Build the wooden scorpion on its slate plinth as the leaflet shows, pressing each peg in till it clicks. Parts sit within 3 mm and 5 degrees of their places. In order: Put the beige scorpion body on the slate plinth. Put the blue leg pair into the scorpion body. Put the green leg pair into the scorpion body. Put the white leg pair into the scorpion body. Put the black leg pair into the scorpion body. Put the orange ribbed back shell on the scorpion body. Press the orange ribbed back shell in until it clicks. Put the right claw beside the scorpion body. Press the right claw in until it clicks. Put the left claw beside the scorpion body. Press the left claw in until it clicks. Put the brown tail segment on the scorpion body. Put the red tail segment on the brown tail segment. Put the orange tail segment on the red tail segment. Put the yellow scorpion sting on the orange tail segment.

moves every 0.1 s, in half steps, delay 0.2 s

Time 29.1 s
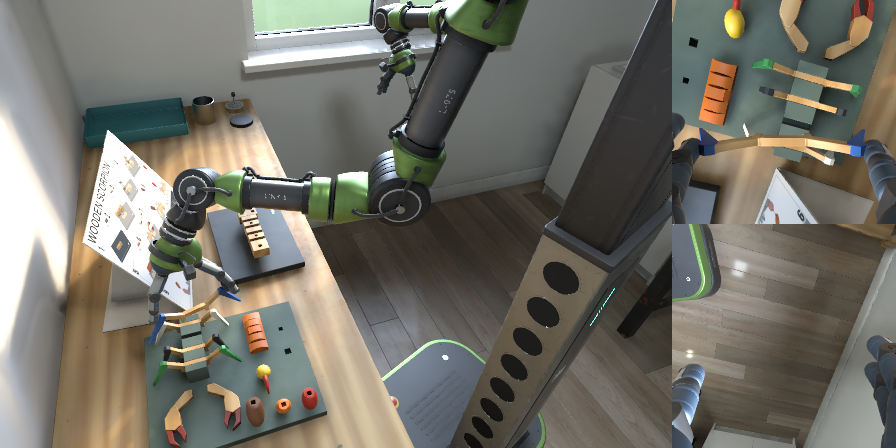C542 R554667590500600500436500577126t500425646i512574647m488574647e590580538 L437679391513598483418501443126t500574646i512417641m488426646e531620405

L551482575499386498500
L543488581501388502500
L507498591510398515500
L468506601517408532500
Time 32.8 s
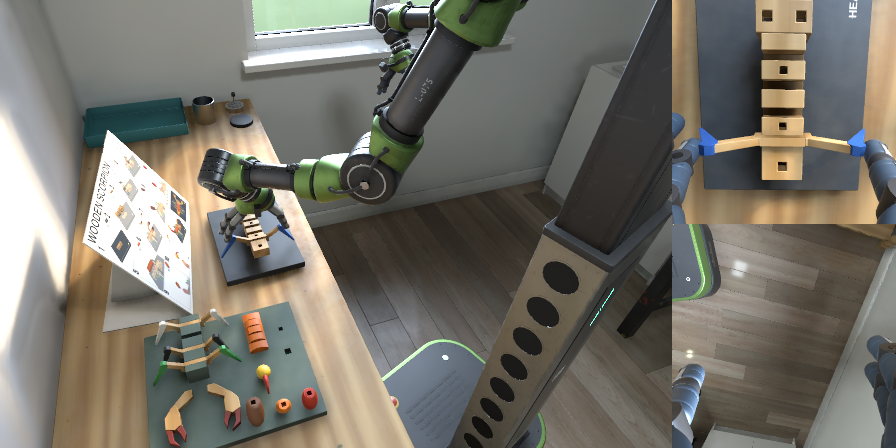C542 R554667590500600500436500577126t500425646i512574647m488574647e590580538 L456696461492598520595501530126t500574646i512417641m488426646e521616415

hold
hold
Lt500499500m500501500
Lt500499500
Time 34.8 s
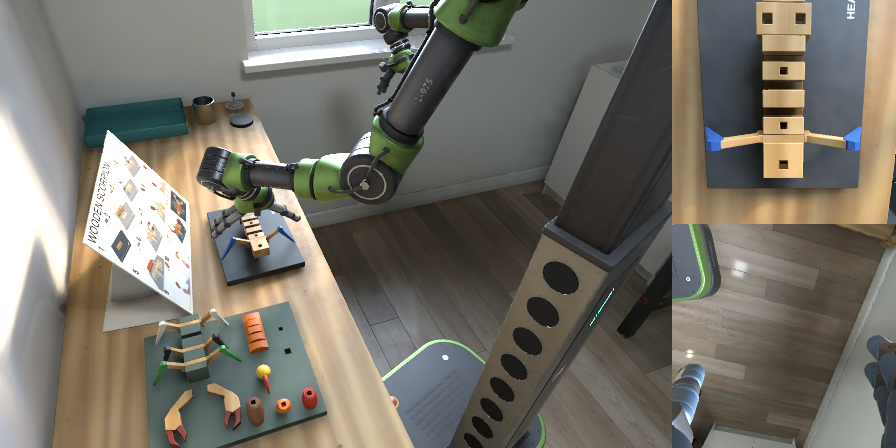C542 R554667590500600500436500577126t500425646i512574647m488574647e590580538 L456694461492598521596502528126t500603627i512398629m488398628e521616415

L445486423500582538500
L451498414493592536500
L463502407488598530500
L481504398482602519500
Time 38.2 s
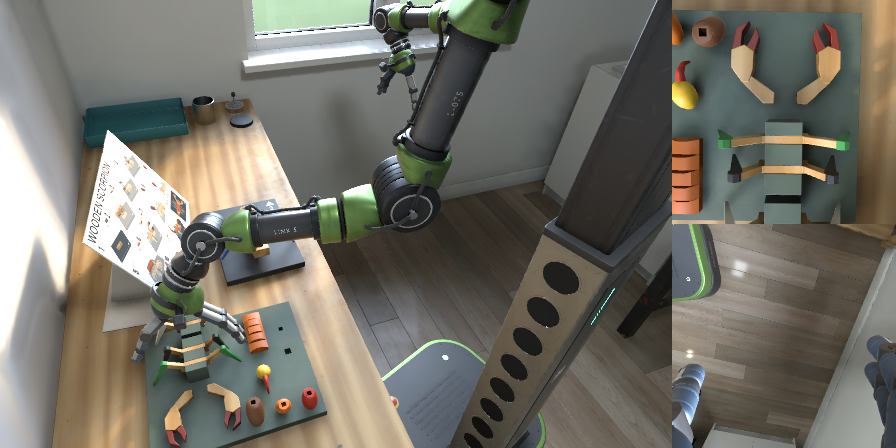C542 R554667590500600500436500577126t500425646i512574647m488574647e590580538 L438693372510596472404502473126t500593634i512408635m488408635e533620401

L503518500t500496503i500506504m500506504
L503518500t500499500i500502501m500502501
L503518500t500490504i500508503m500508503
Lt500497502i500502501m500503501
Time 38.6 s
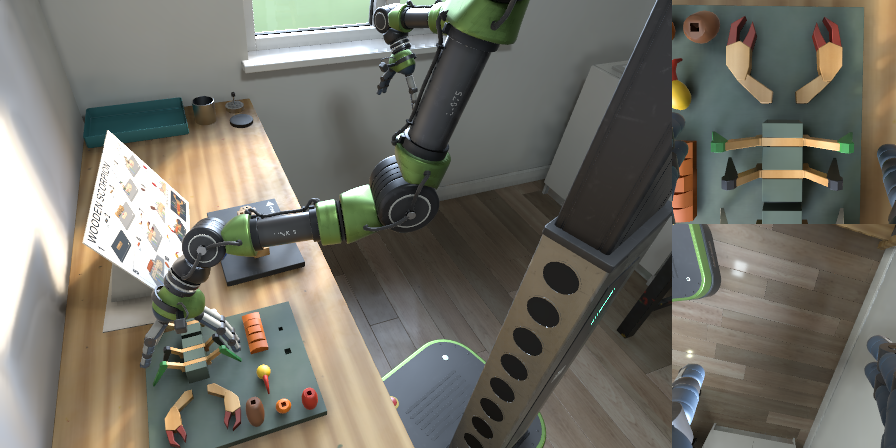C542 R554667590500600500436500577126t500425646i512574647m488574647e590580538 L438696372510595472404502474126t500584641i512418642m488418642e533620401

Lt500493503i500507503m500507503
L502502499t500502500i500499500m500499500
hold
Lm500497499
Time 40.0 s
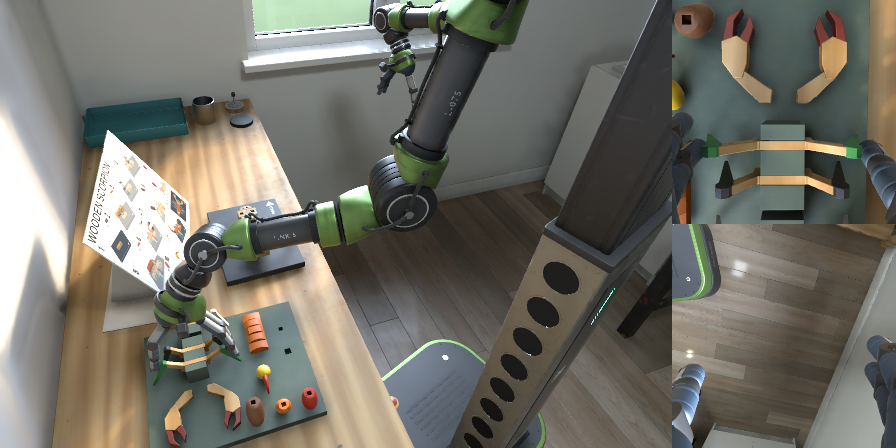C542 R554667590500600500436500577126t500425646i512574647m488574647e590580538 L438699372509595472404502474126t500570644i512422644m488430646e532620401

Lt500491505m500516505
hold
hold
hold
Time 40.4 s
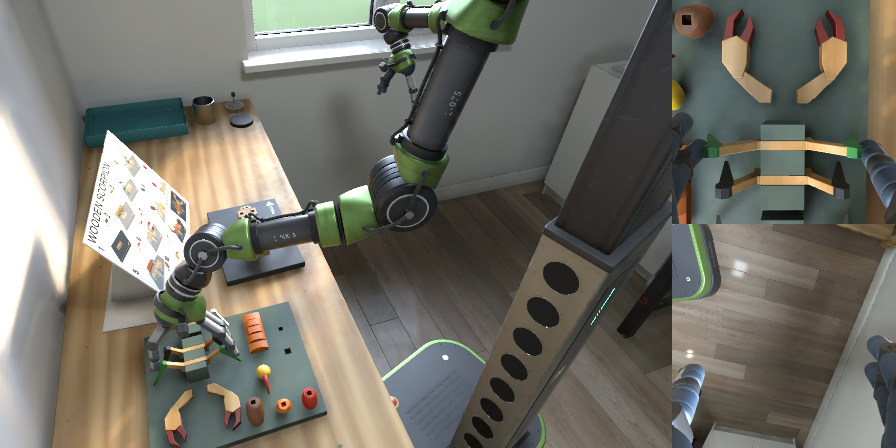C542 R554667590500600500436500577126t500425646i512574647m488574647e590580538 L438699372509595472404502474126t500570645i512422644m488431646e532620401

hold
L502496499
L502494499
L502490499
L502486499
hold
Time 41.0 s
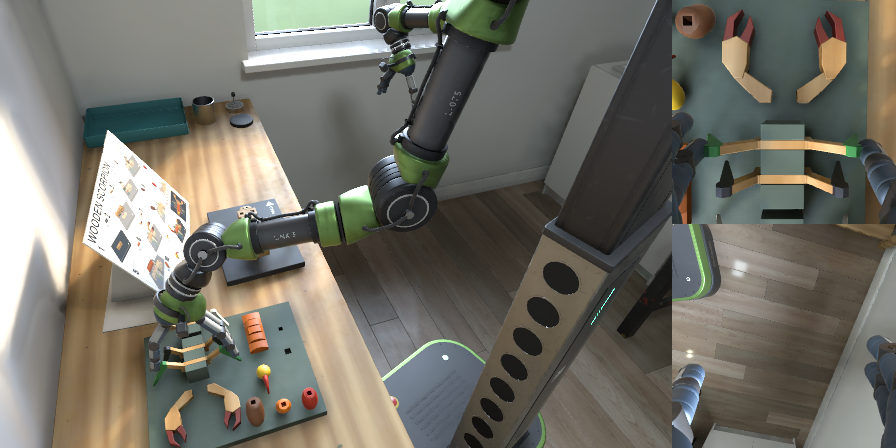C542 R554667590500600500436500577126t500425646i512574647m488574647e590580538 L438698372509595472404502474126t500570646i512422644m488431647e532620401

hold
hold
hold
L503482500
L503466500500498500500
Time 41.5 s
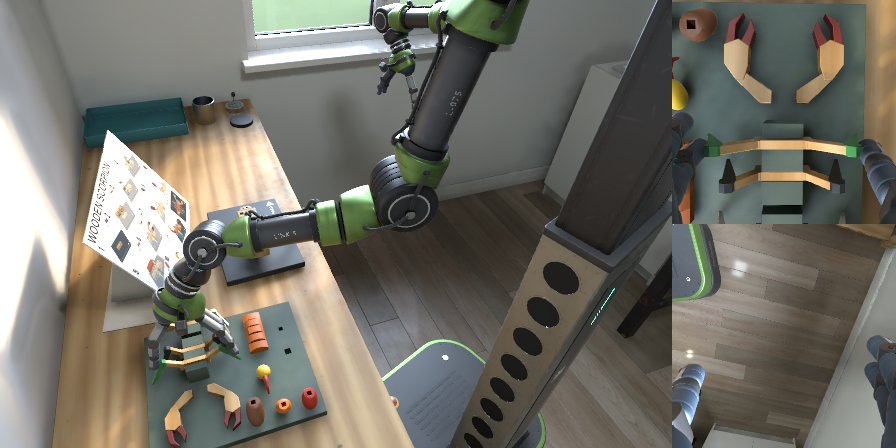C542 R554667590500600500436500577126t500425646i512574647m488574647e590580538 L438697372509595472404502474126t500570646i512422644m488431647e532620401

L505444503500494500500
L509428508500484500500
L518416526500460500500
L530414545500432500500
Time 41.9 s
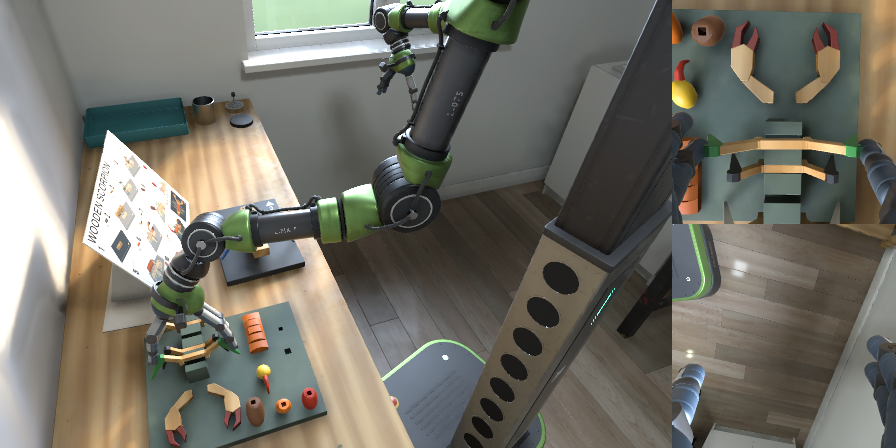C542 R554667590500600500436500577126t500425646i512574647m488574647e590580538 L438691372510595472404502472126t500570646i512422644m488431647e534620402

L541426565502410499500
L545442577500396500500
L546458588500390500500
L547470595499388498500
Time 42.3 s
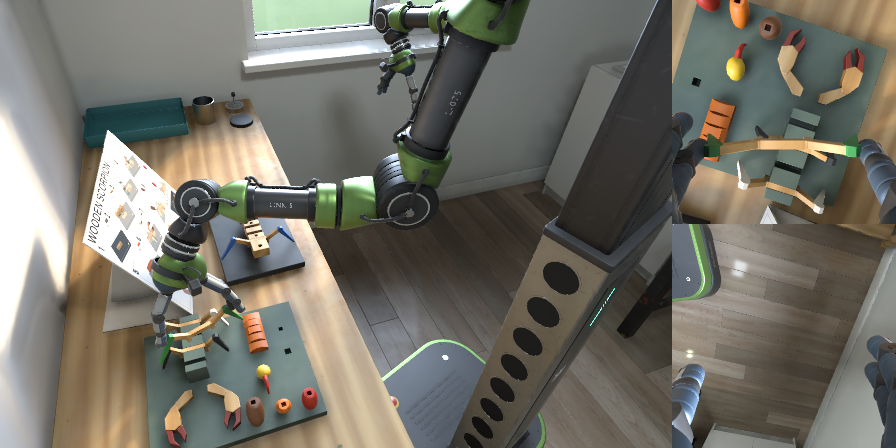C542 R554667590500600500436500577126t500425646i512574647m488574647e590580538 L443679380519596478420502439126t500570646i512422644m488431647e533620403

L544478602500388500500
L535484607501392502500
L496492612511402517500
L456502616516414533500
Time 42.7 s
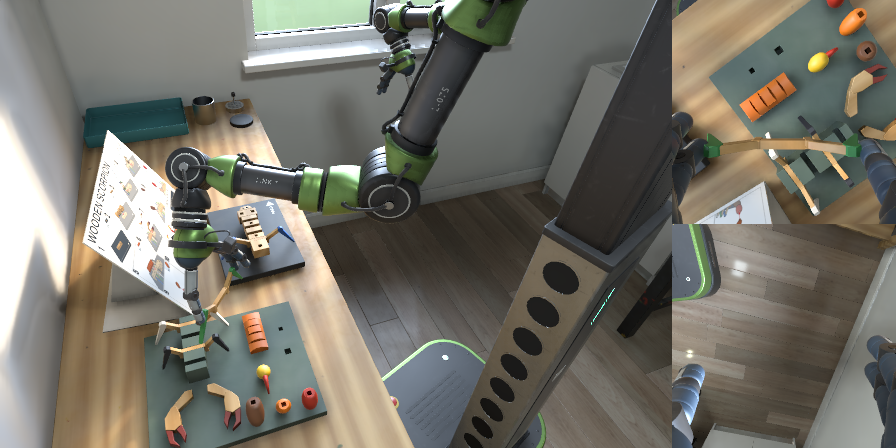C542 R554667590500600500436500577126t500425646i512574647m488574647e590580538 L450674396527596494471502404126t500570646i512422644m488431647e527619406

L428508622524418544500
L425508628533418545500
L433500631541414539500
L445494632545410531500
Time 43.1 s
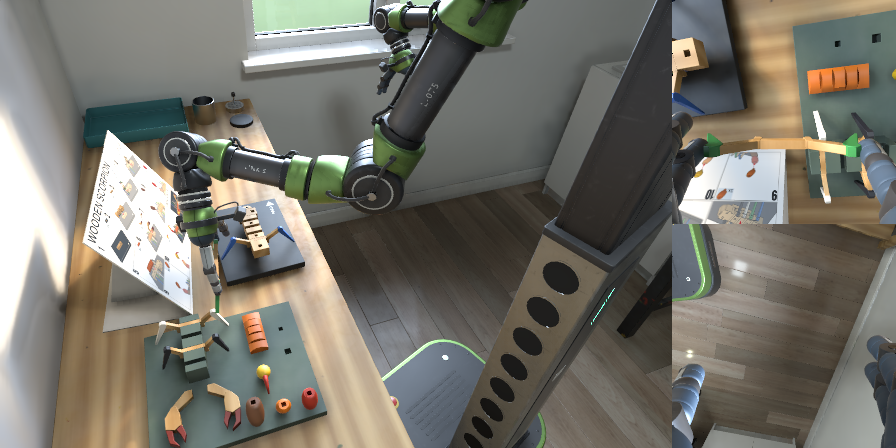C542 R554667590500600500436500577126t500425646i512574647m488574647e590580538 L443675415508599513519511402126t500570646i512422644m488431647e521617409

L460484628547406521500
L474480622549404510500
L487474614549404497500
L501472608547406486500
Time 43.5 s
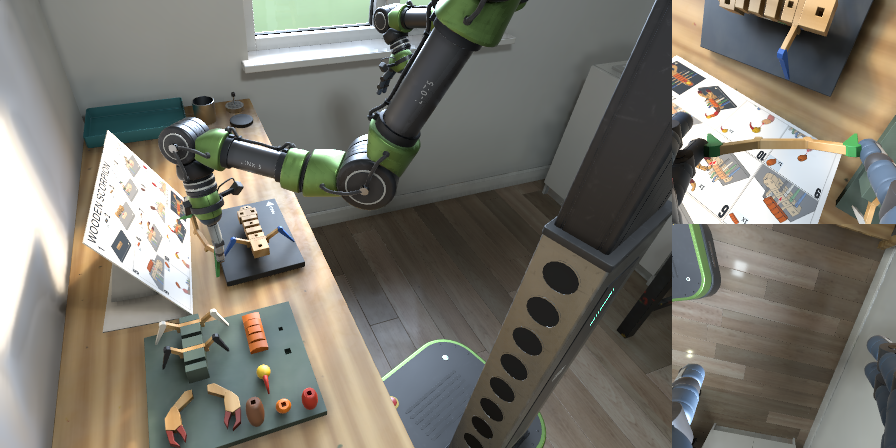C542 R554667590500600500436500577126t500425646i512574647m488574647e590580538 L434674437479592532558538428126t500570646i512422644m488431647e519616411

L519474599543408474500
L537478593536410462500
L560490583526414452500
L579506572516420442500
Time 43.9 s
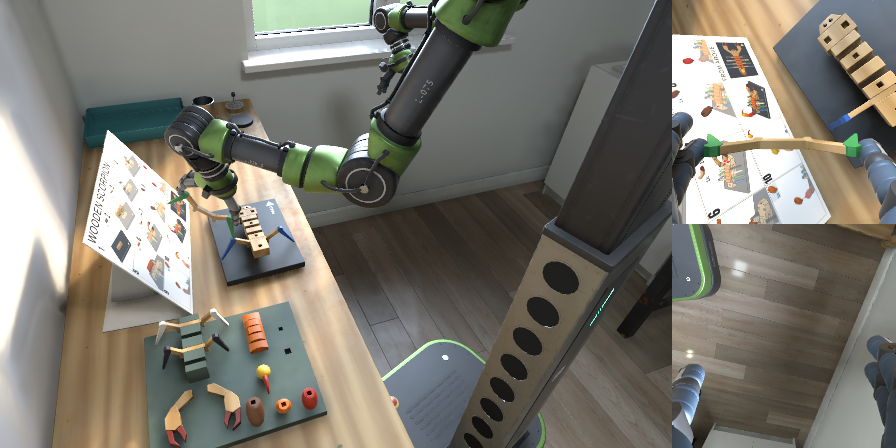C542 R554667590500600500436500577126t500425646i512574647m488574647e590580538 L434670455466586539587544478126t500570646i512422644m488431647e520616412

L597540553503436439500
L600570534494454441500
L578592518492474458500
L545598508494486477500
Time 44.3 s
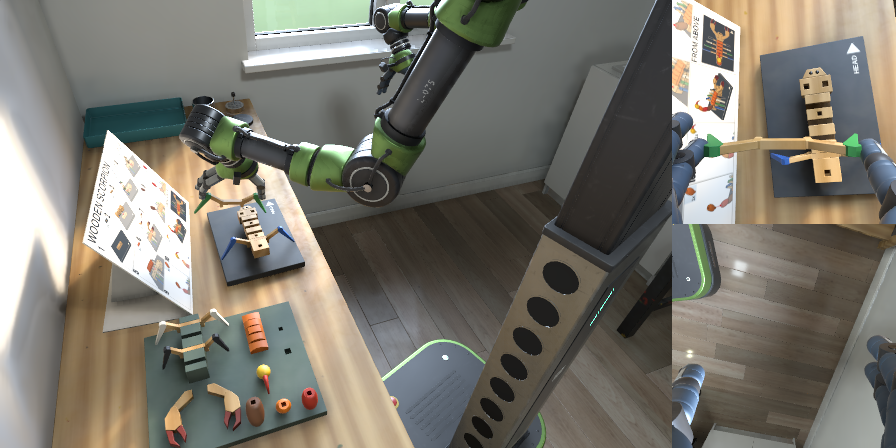C542 R554667590500600500436500577126t500425646i512574647m488574647e590580538 L446672466478592533597515521126t500570646i512422644m488431647e522617414

L518584504498494491500
L507564499
L503536498
hold
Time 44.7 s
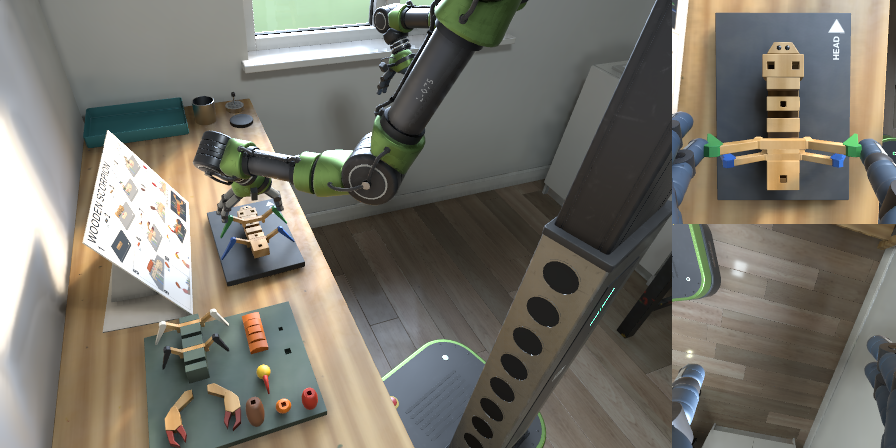C542 R554667590500600500436500577126t500425646i512574647m488574647e590580538 L454688468489595528596502529126t500570646i512422644m488431647e522617415

L502504499
hold
hold
hold
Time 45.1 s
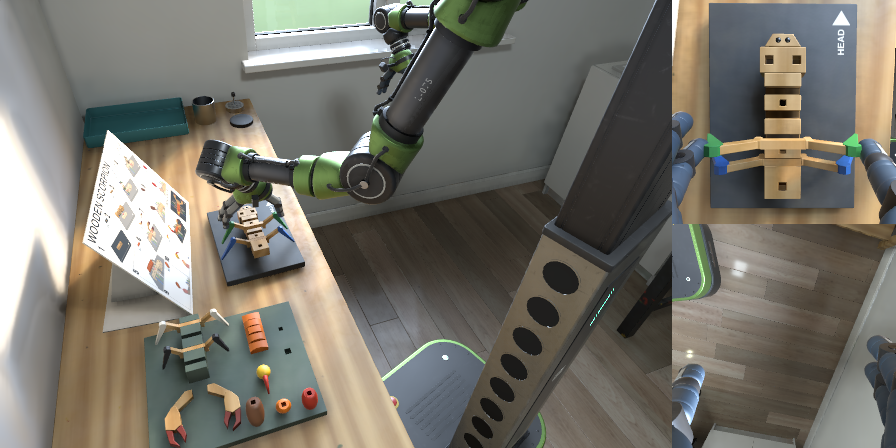C542 R554667590500600500436500577126t500425646i512574647m488574647e590580538 L454691467489595528596502530126t500570646i512422644m488431647e521616415

L502504499
L502510499
L502514499
L502516499
L502516499
L502516499
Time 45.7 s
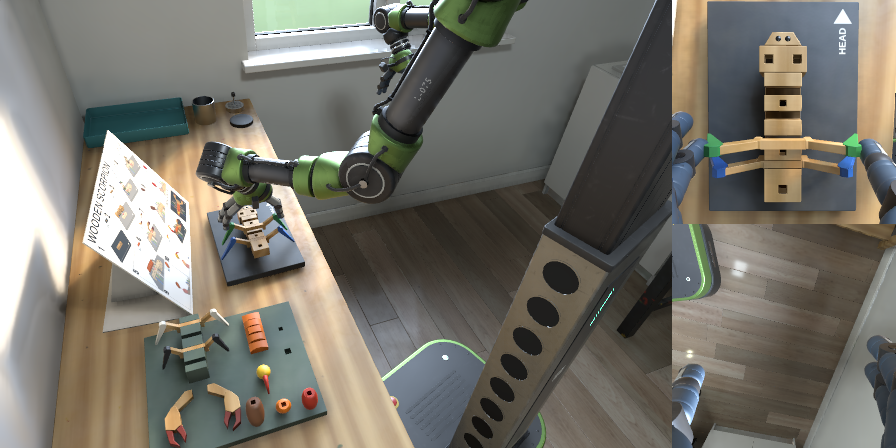C542 R554667590500600500436500577126t500425646i512574647m488574647e590580538 L454692468489595528596502529126t500570646i512422644m488431647e521616415

L502514499
L502514499
L502514499
L502514499
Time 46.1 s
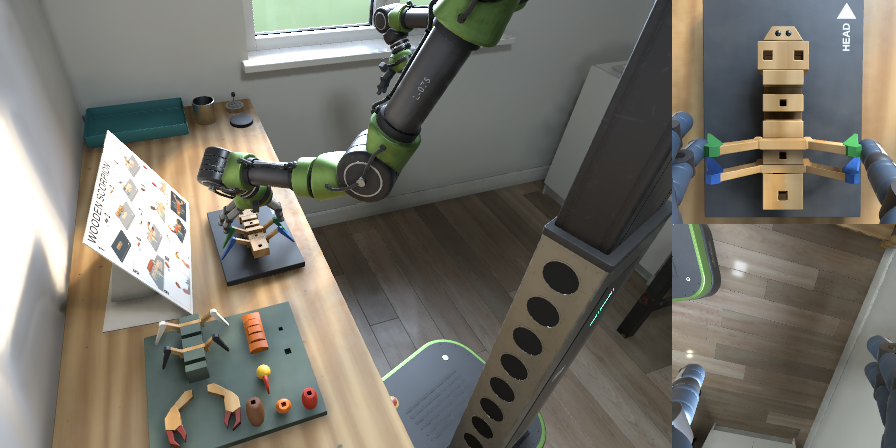C542 R554667590500600500436500577126t500425646i512574647m488574647e590580538 L454695468489595528596502529126t500570646i512422644m488431647e520616416

hold
L502504499
hold
hold
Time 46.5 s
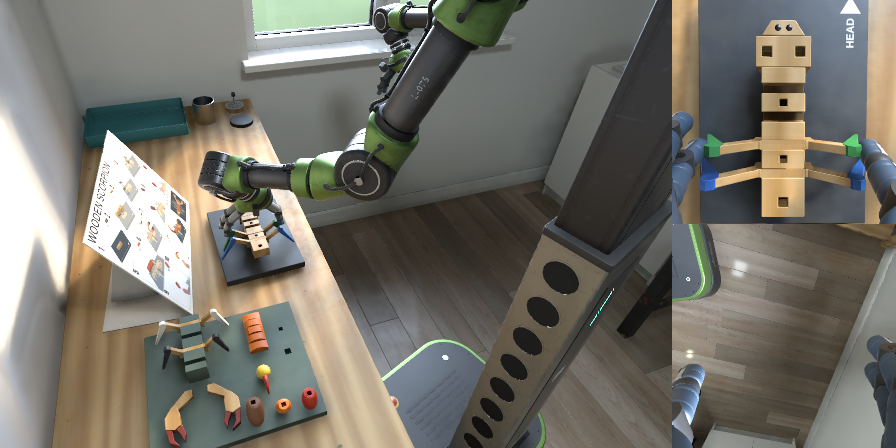C542 R554667590500600500436500577126t500425646i512574647m488574647e590580538 L454698468489595528596502529126t500570646i512422644m488431647e519615416

Lt500499500m500501500
hold
Lt500501500m500499500
Lt500502501i500497499m500499501
Lt500503501i500496498m500498501
Lt500504499i500495496m500497500
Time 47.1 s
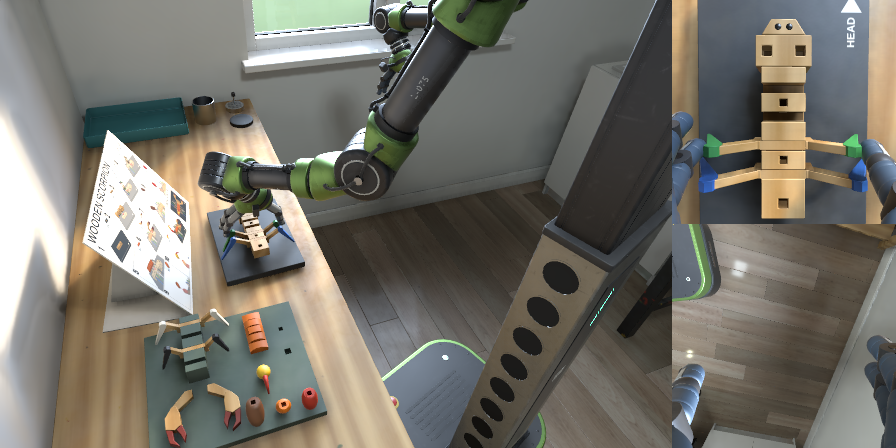C542 R554667590500600500436500577126t500425646i512574647m488574647e590580538 L454698468489595528596502529126t500571646i512421644m488429646e519615416

Lt500513493i500488491m500486493
Lt500521486i500480486m500479487
Lt500526482i500482488m500473483
Li500489493
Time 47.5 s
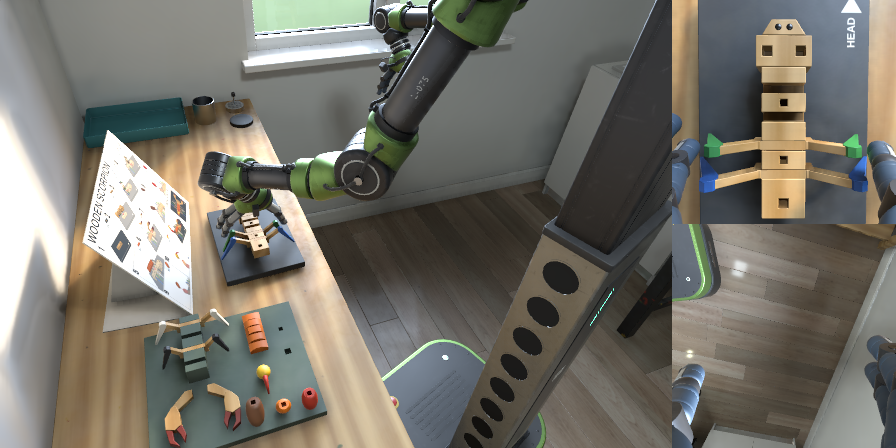C542 R554667590500600500436500577126t500425646i512574647m488574647e590580538 L454698468489595528596502529126t500581642i512412638m488421643e519615416

hold
hold
L502494499
L502478499
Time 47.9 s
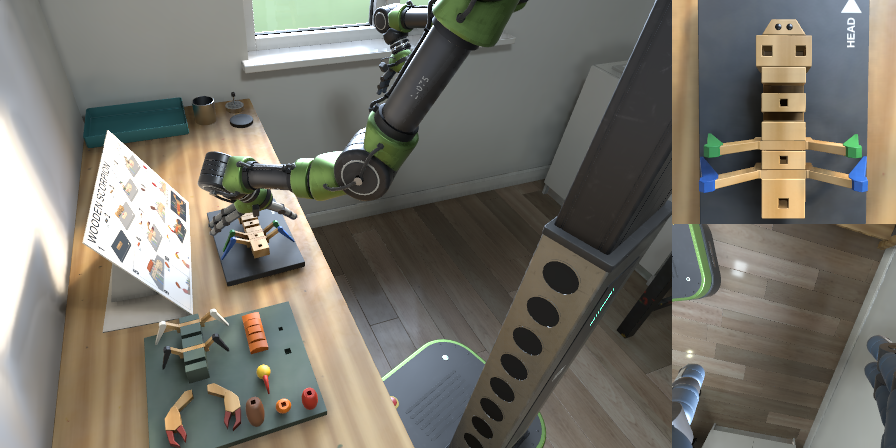C542 R554667590500600500436500577126t500425646i512574647m488574647e590580538 L454698468489595528596502529126t500602627i512398629m488398629e519615416

L503458495500506500500
L501450479500526503500
L495452458499550508500
L474468441499570521500
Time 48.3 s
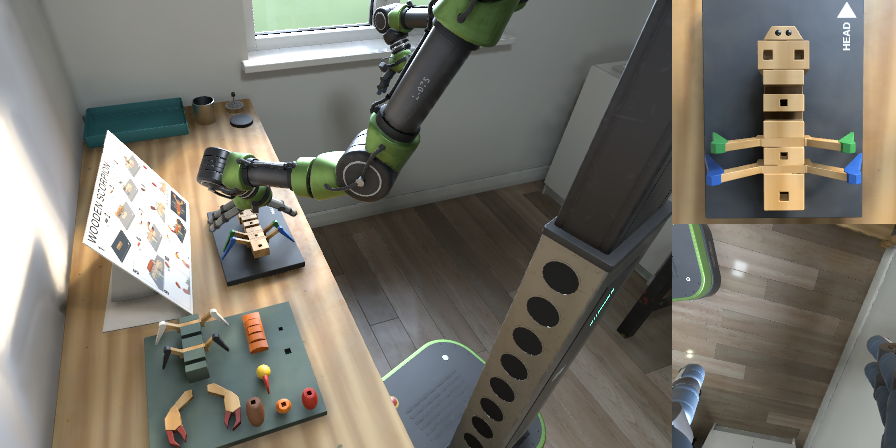C542 R554667590500600500436500577126t500425646i512574647m488574647e590580538 L454694467489595528596503528126t500602627i512398629m488398629e520616416

L451482434499584531500
L446496428494592535500
L454502422489598531500
L469504412484602522500
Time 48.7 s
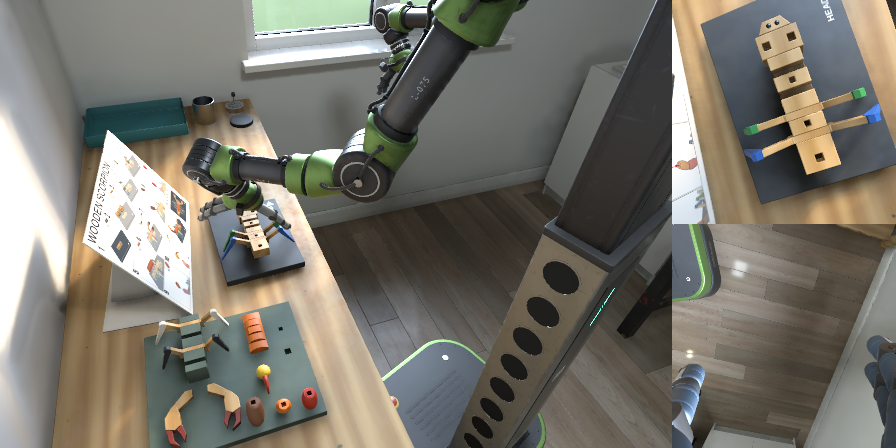C542 R554667590500600500436500577126t500425646i512574647m488574647e590580538 L449689458489594532598515490126t500602627i512398629m488398629e518615415

L484502405480604513500
L500498396477604503500
L513492391474604493500
L527484385474602483500
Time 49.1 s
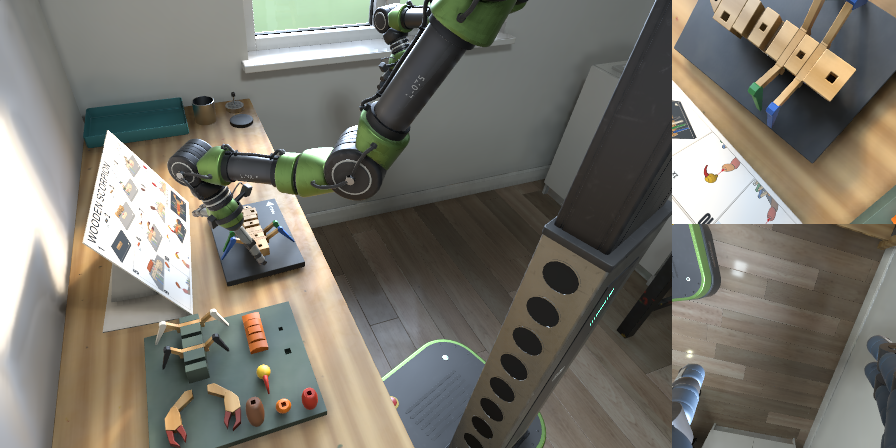C542 R554667590500600500436500577126t500425646i512574647m488574647e590580538 L443690445495595530574524437126t500602627i512398629m488398629e514614414

L533478383473600475500
L521480387477600477500
L499484394483602485500
L478490403489604493500
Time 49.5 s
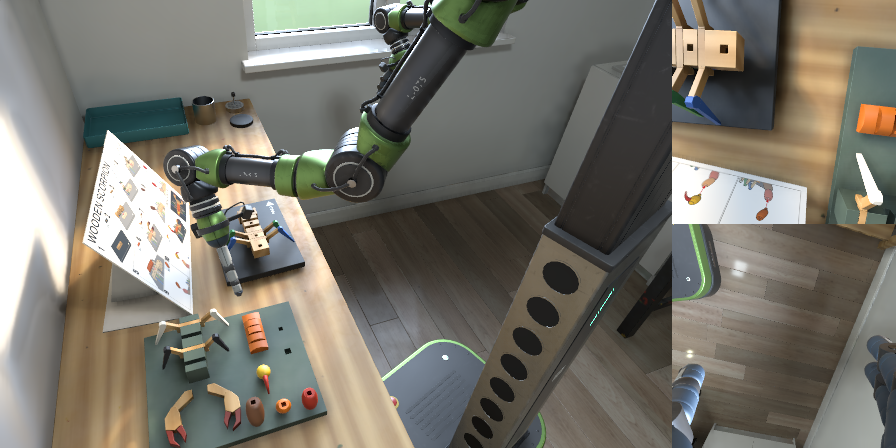C542 R554667590500600500436500577126t500425646i512574647m488574647e590580538 L447688426517598514529508405126t500602627i512398629m488398629e515614413

L463494410494608499500
L454498419498608504500
L448498427499610506500
L448502434501610507500
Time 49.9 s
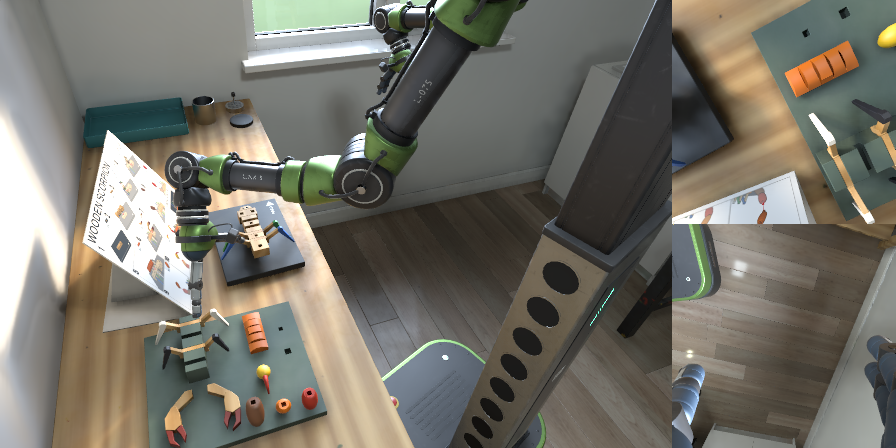C542 R554667590500600500436500577126t500425646i512574647m488574647e590580538 L444686410525597496472504404126t500602627i512398629m488398629e518616411

L449504441501610507500
L453510450502602506500
L458516459502592506500
L468524472502568506500
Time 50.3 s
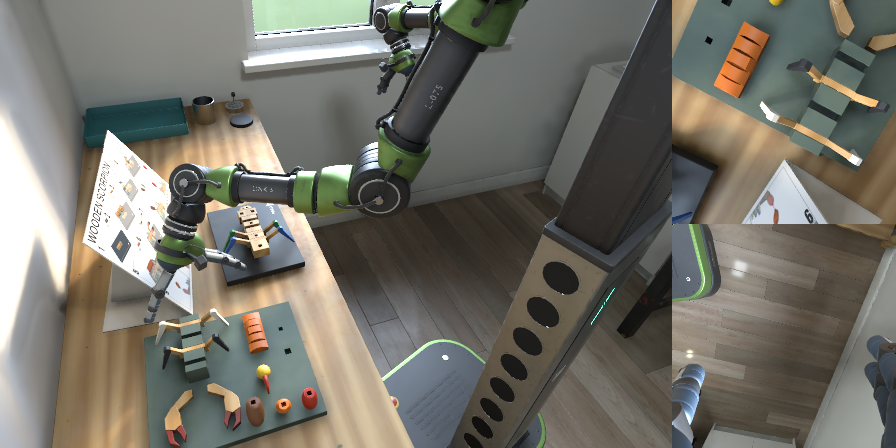C542 R554667590500600500436500577126t500425646i512574647m488574647e590580538 L436687400518597486426504432126t500602627i512398629m488398629e524618407

L481530482502546506500
L491524492501524504500
hold
hold
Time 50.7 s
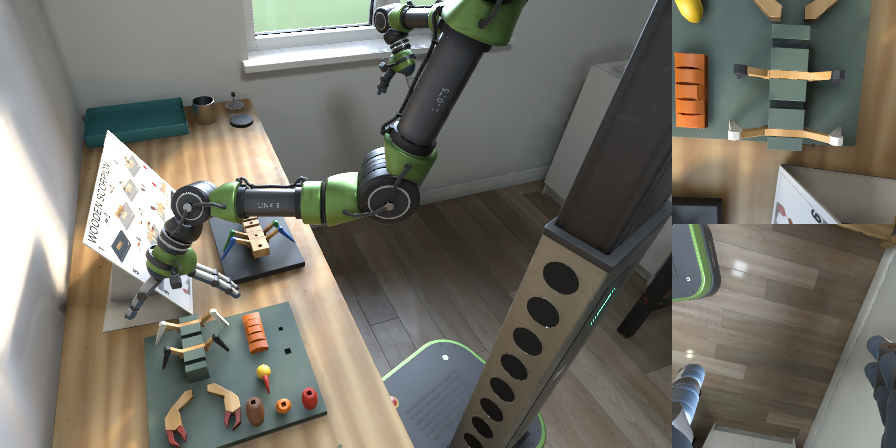C542 R554667590500600500436500577126t500425646i512574647m488574647e590580538 L430691394509598481404503471126t500602627i512398629m488398629e527619405

hold
hold
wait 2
L503504500t500491507i500510506m500510506
L503508500t500487509i500513508m500513508
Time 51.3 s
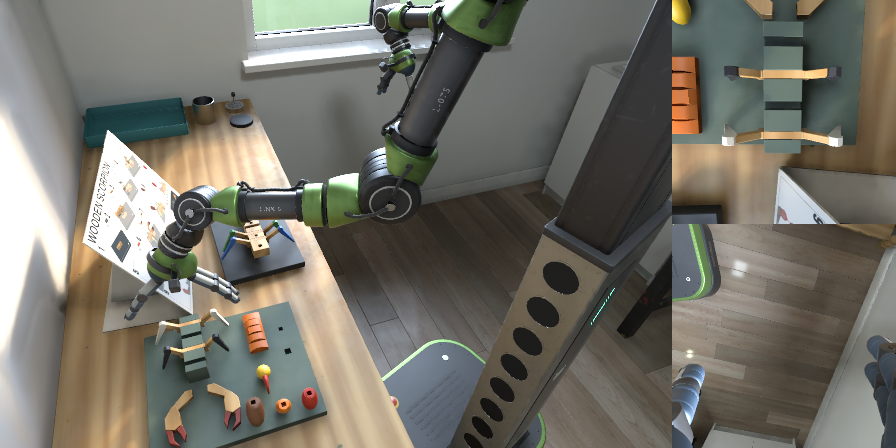C542 R554667590500600500436500577126t500425646i512574647m488574647e590580538 L429692394507598480404502474126t500602627i512398629m488398629e527619405

L504512499t500488508i500512507m500513508
L504512499t500491506i500511507m500512508
L504512499498500501500t500488508i500513508m500513508
L503512500t500489508i500511508m500512508
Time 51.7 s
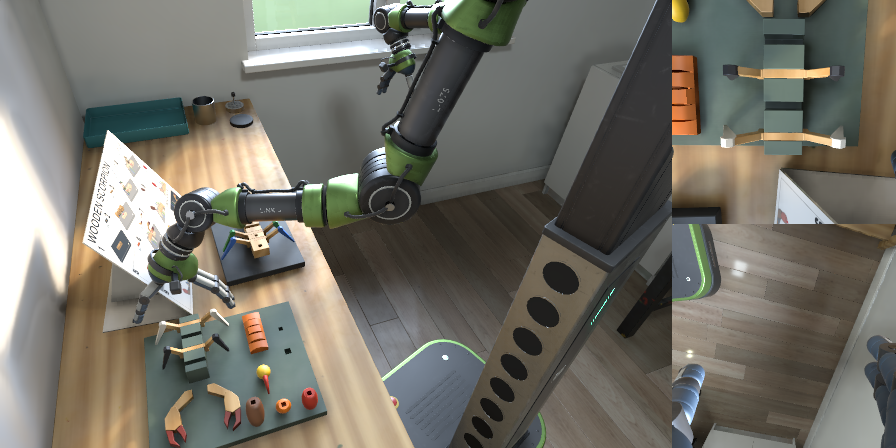C542 R554667590500600500436500577126t500425646i512574647m488574647e590580538 L430694394507598480404502474126t500590636i512410636m488411637e527619405

L503514500t500494504i500504503m500503503
L502514499t500491504i500507503m500507503
L502516499t500496502i500504502m500504502
L502516499t500489504i500508503m500509503
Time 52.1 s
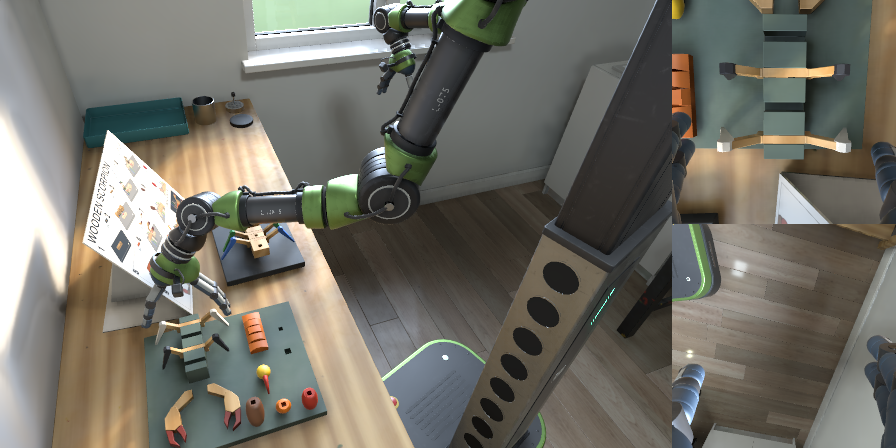C542 R554667590500600500436500577126t500425646i512574647m488574647e590580538 L430696394507598480404501474126t500580643i512421644m488421644e527619405

Lt500501500i500501501m500501501
Lt500502499m500499500
hold
hold
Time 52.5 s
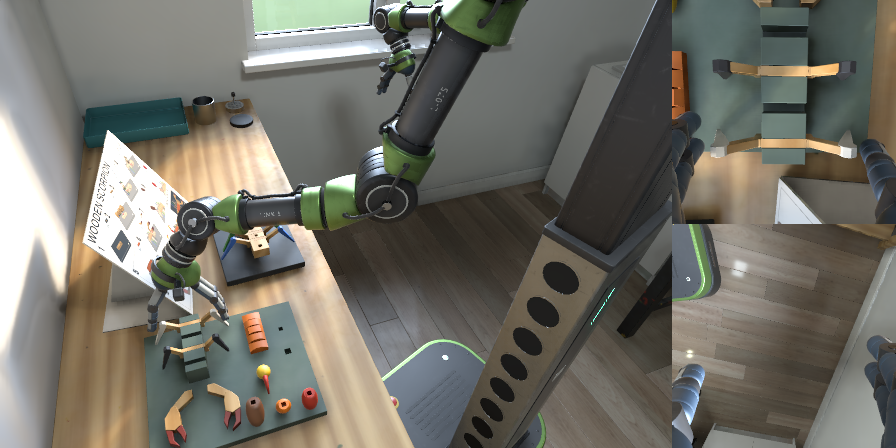C542 R554667590500600500436500577126t500425646i512574647m488574647e590580538 L430699394507598480404501474126t500573646i512426646m488427647e526618405

hold
Lt500492500m500504500
hold
Lt500491500m500505500
Lm500507500
hold
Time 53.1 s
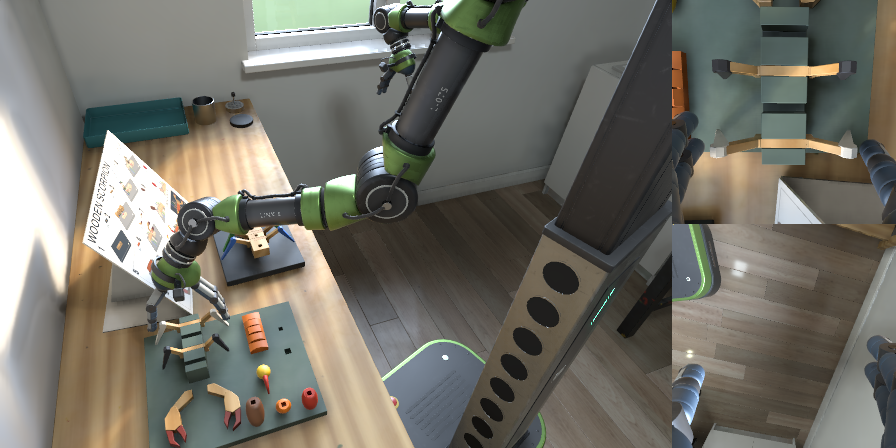C542 R554667590500600500436500577126t500425646i512574647m488574647e590580538 L430699394507598480404501474126t500570645i512425646m488429646e526618405

Lt500498501
Lm500502500
Lt500497502m500503501
Lt500496502m500505501
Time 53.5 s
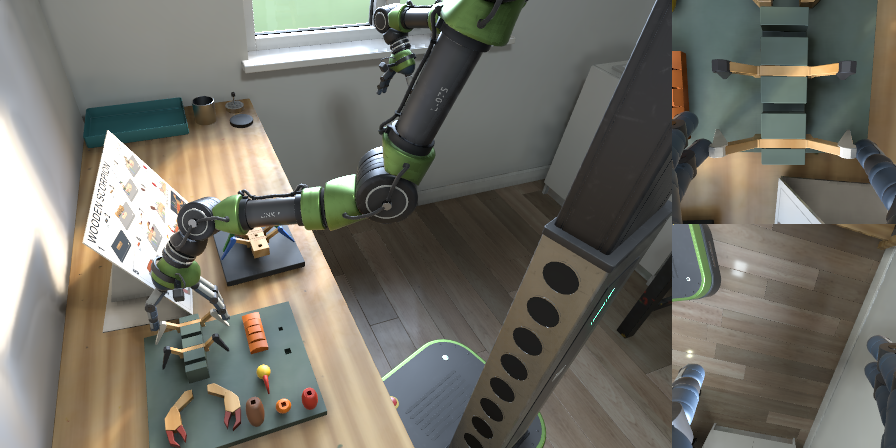C542 R554667590500600500436500577126t500425646i512574647m488574647e590580538 L430699394507598480404501474119t500566645i512425646m488434646e526618405

Lm500506501
Lt500496501
Lt500495500m500507501
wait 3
L502494499
L502490499
L502486499
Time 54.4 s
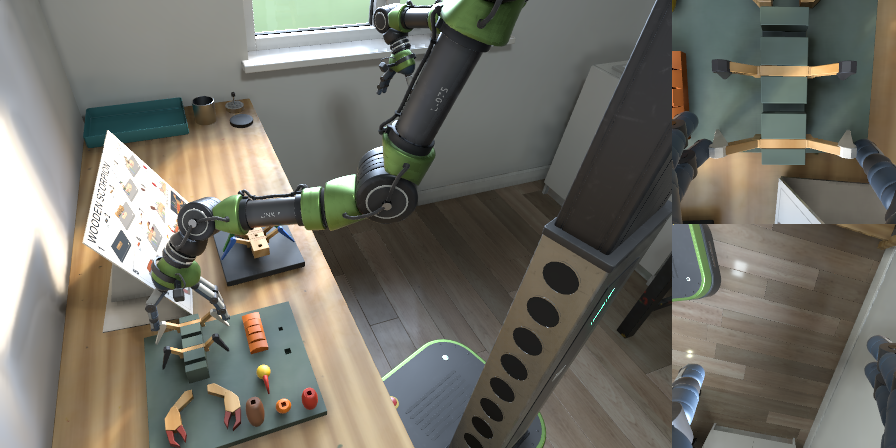C542 R554667590500600500436500577126t500425646i512574647m488574647e590580538 L430699394507598480404501474118t500565645i512425646m488436646e526618405

L503488500
hold
hold
L502496499
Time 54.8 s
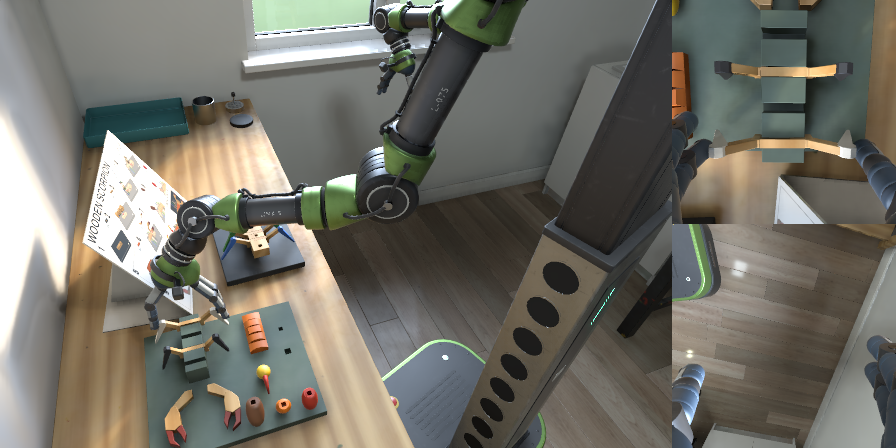C542 R554667590500600500436500577126t500425646i512574647m488574647e590580538 L430697394507598480404501474118t500565645i512425646m488435646e526619405

hold
hold
L502482499
L503466500
L505442503500492500500
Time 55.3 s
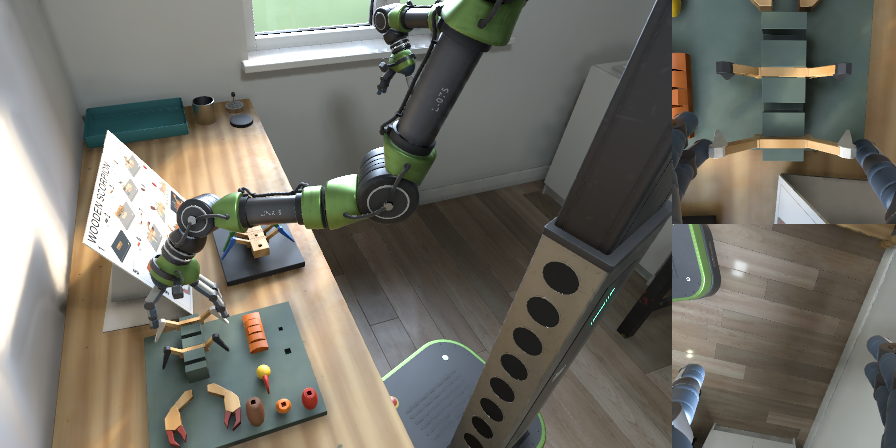C542 R554667590500600500436500577126t500425646i512574647m488574647e590580538 L430697394507598480404501474118t500565645i512425646m488435646e526619405

L510426510500478500500
L523416526500450500500
L535418541500420500500
L543430555500400500500
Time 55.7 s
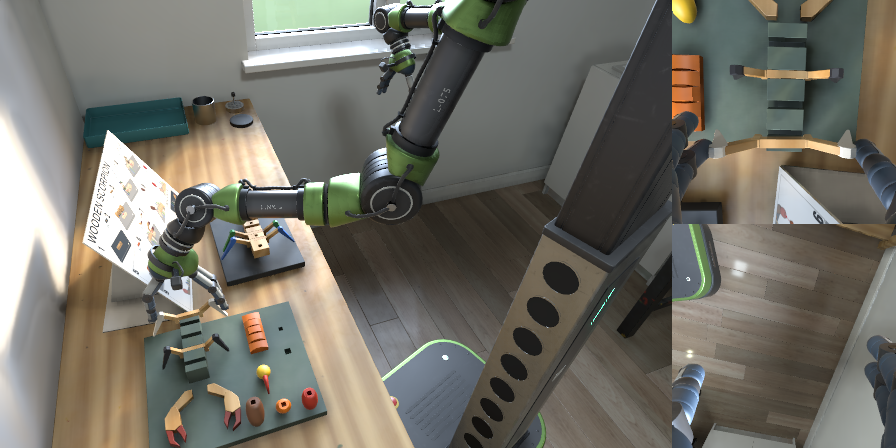C542 R554667590500600500436500577126t500425646i512574647m488574647e590580538 L430690395507598480405501470118t500565645i512425646m488435646e528619405

L546444565500390500500
L549458573499386498500
L547470580500386500500
L536478588502388503500
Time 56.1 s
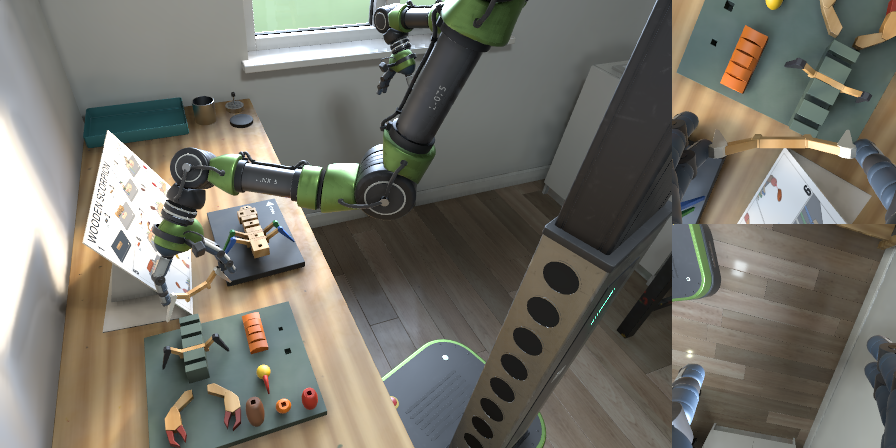C542 R554667590500600500436500577126t500425646i512574647m488574647e590580538 L436678403515598487430501429118t500565645i512425646m488435646e526618408

L517486596509392511500
L485492608517400522500
L456498619527406535500
L443500626534408537500
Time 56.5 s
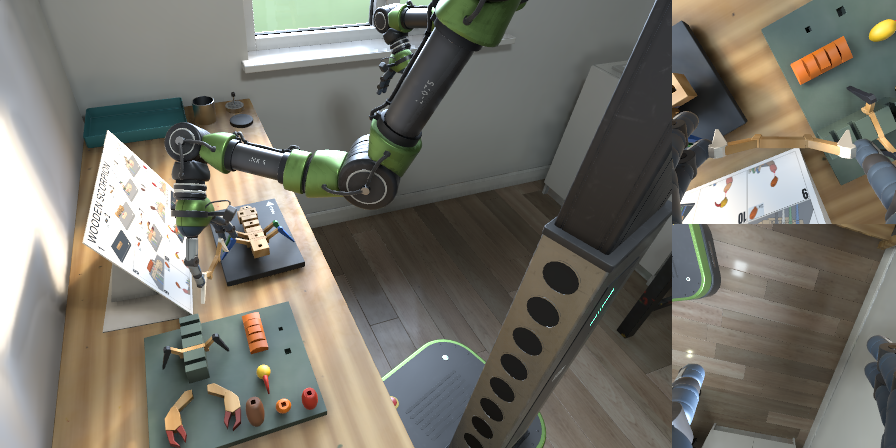C542 R554667590500600500436500577126t500425646i512574647m488574647e590580538 L442674417517599500485502401118t500565645i512425646m488435646e519616412

L446498626540406535500
L458490624545404525500
L471484619548400516500
L488480611545398503500
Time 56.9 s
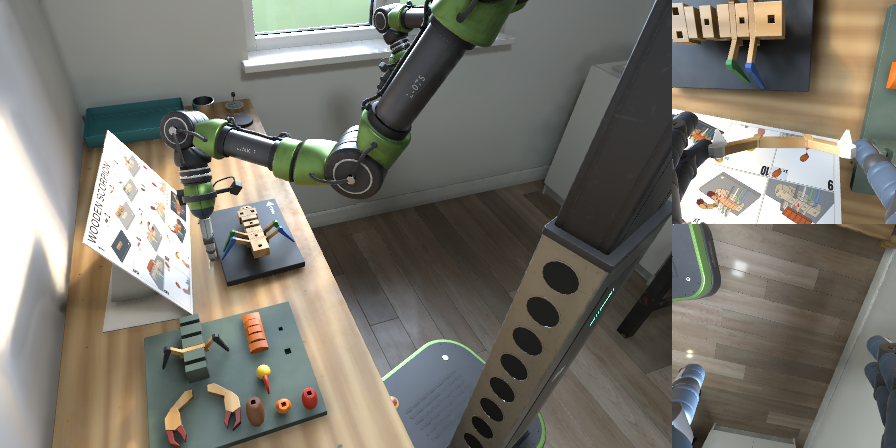C542 R554667590500600500436500577126t500425646i512574647m488574647e590580538 L434674438493598519534520408118t500565645i512425646m488435646e515614415

L501478606544398491500
L520480596540398479500
L535482587534400469500
L558492577524404456500
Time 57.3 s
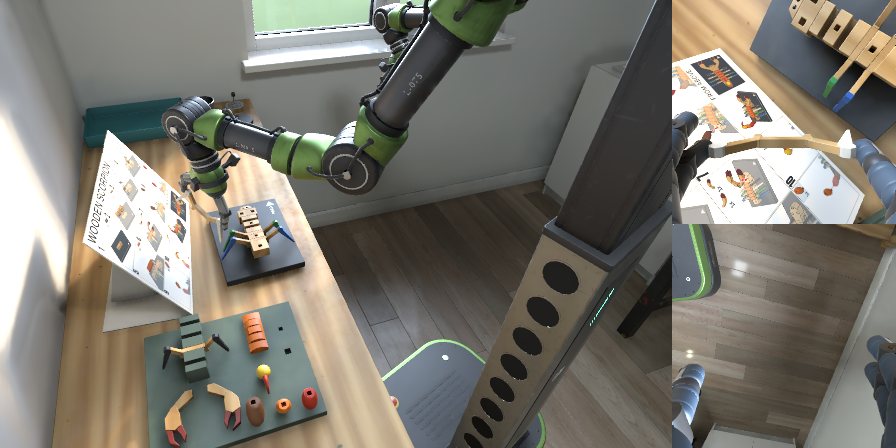C542 R554667590500600500436500577126t500425646i512574647m488574647e590580538 L430672457472591532575541448118t500565645i512425646m488435646e514613417

L576504565515410448500
L597534546500422442500
L603564528490440442500
L581590513491460456500
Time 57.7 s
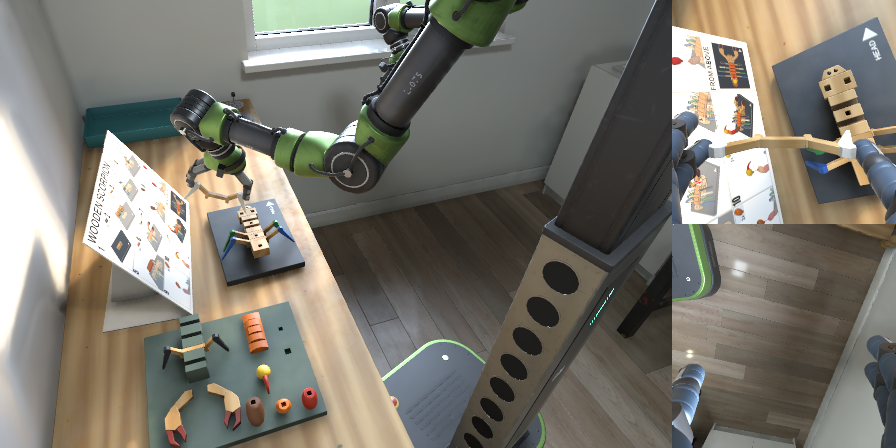C542 R554667590500600500436500577126t500425646i512574647m488574647e590580538 L437670470473592530596528502118t500565645i512425646m488435646e515614419

L546598507
L520588502498490491500
L507566499
L503538498
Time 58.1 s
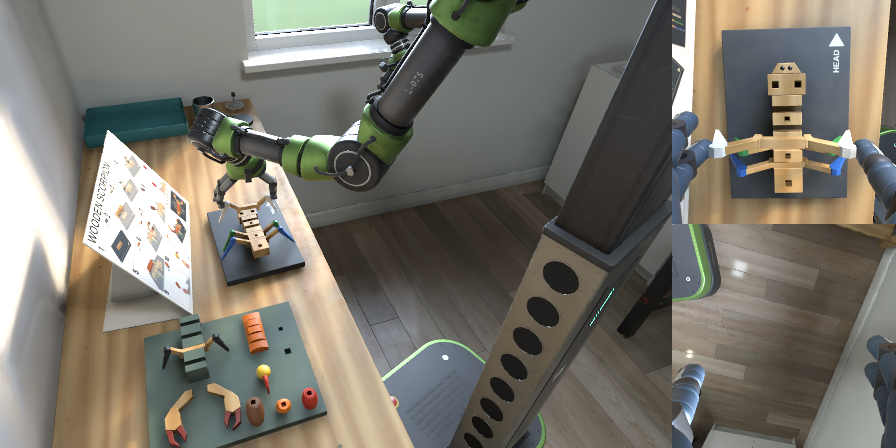C542 R554667590500600500436500577126t500425646i512574647m488574647e590580538 L451683474491598520596503528118t500565645i512425646m488435646e516614420

L502516499
L502504499
hold
hold
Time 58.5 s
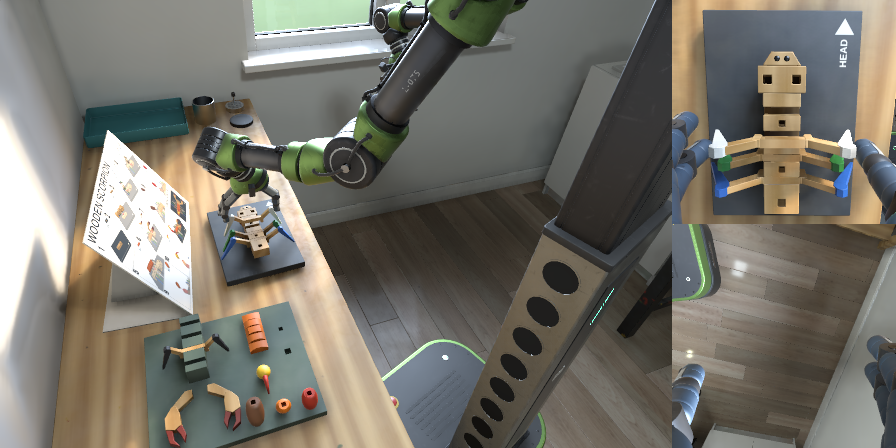C542 R554667590500600500436500577126t500425646i512574647m488574647e590580538 L452692474492598520596502529118t500565645i512425646m488435646e515613421

L502504499
L499510498500500497500
L499514498
L499514498
L502514499
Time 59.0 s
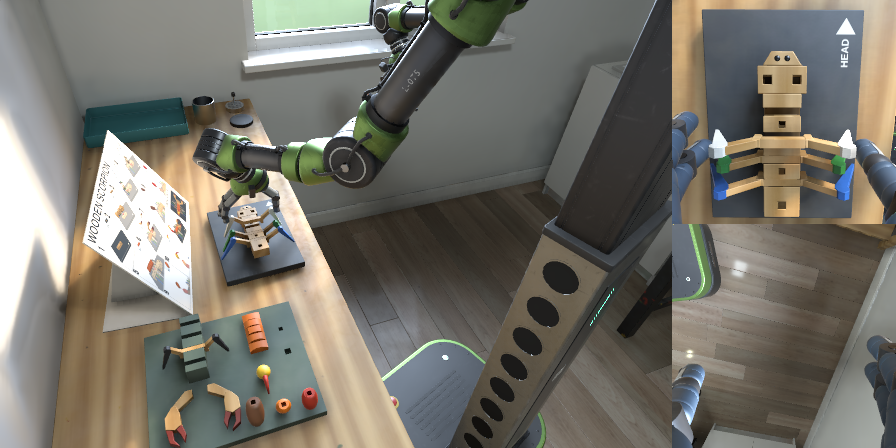C542 R554667590500600500436500577126t500425646i512574647m488574647e590580538 L451693474492598520596502529118t500565645i512425646m488435646e514613421

L502512499
L504514499
L503514498
L503514498
